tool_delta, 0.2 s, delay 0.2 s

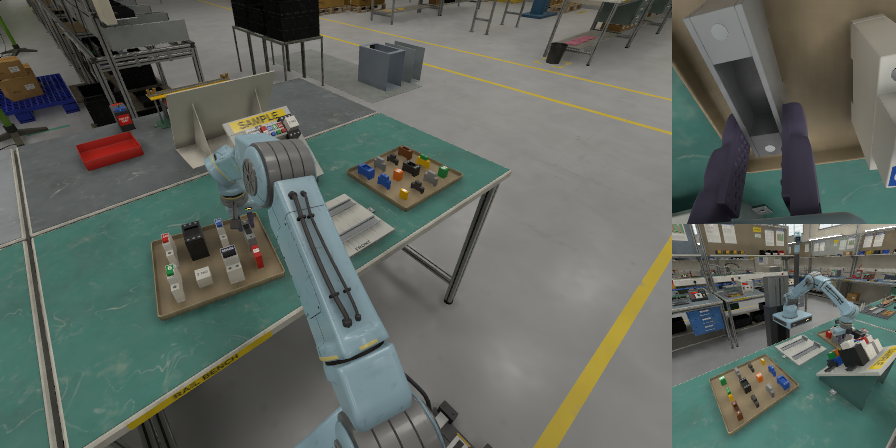R -264 605 683, 0 100 0, -90 0 -44, 21. Base. Camera 653, 0 66 75, 100 0 0

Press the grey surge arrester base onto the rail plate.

R503482471500500498492 B500500500
